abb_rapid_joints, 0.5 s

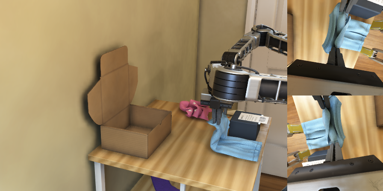R joints 102 37 -106 116 -81 61 -13, 381 -56 122, 1 30 -95, 100 -3 0, 4. L joints 100 34 -101 113 99 -72 -15, 384 65 129, -1 -17 -99, -100 3 1, 3. Torso joints 359. Base. Camera 181 1251 652, 36 -87 -34, -92 -38 0
T_ROB_R: MoveAbsJ [101.7,37.4,-105.6,115.9,-81.5,61.5,-12.9], vmax, fine, tool0;
T_ROB_R: g_MoveTo 3.9;
T_ROB_L: MoveAbsJ [100.2,34.4,-101.3,112.7,98.9,-72.4,-15.5], vmax, fine, tool0;
T_ROB_L: g_MoveTo 3.3;
Set_torso [359.0];
Set_base [0.0,0.0,0.0];

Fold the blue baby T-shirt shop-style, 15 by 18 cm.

T_ROB_R: MoveAbsJ [102.7,38.3,-108.4,124.0,-86.1,58.6,-5.1], vmax, fine, tool0;
T_ROB_R: g_MoveTo 2.4;
T_ROB_L: MoveAbsJ [99.7,36.4,-102.6,121.7,95.2,-70.5,-8.1], vmax, fine, tool0;
T_ROB_L: g_MoveTo 2.8;
